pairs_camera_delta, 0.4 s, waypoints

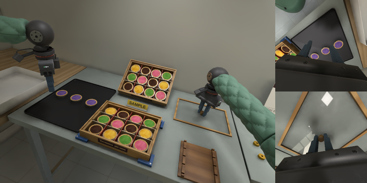R 336 109 823, -12 84 53, -56 -50 66, 19. L -362 -29 665, -11 84 54, -43 -53 73, 60. Camera 513, 11 -84 -53

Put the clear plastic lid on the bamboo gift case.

R: position x=+2 y=-11 z=-6 rotation rx=+0.1 ry=-0.2 rz=-0.2 grip=-19 | L: position x=+0 y=+0 z=+0 rotation rx=+0.4 ry=-0.8 rz=-0.4
